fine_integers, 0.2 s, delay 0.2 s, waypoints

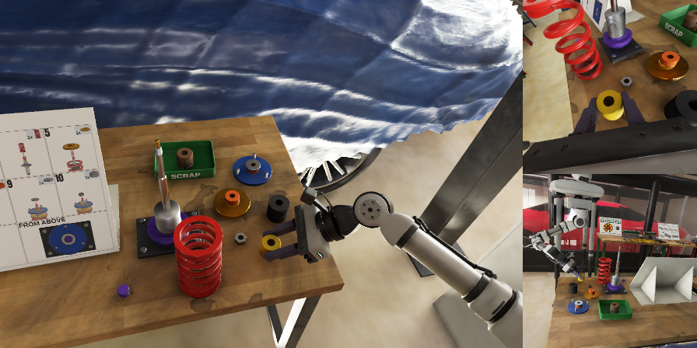R 668 -58 792, 31 73 -61, 93 -38 1, 41. Camera 321 185 1446, 60 -34 -73, -40 -91 10
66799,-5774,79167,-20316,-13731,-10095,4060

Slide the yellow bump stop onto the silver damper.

66857,-5427,83968,-20408,-13630,-10152,2554
